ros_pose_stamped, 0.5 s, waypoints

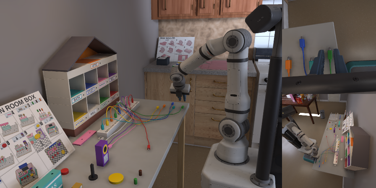R 383 -237 62, 1 -57 -82, -100 -4 1, 19. Base. Camera -14 1152 562, 42 -86 -31, -90 -43 -3
pose: {position: {x: 0.3827, y: -0.2366, z: 0.0624}, orientation: {x: 0.688, y: -0.662, z: 0.212, w: 0.210}}
gripper: {position: 0.0187}
base: {forward: 0.0000, left: 0.0000, turn_left: 0.000}

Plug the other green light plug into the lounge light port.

pose: {position: {x: 0.3820, y: -0.2375, z: 0.0167}, orientation: {x: 0.679, y: -0.672, z: 0.208, w: 0.212}}
base: {forward: -0.0002, left: 0.0000, turn_left: 0.000}
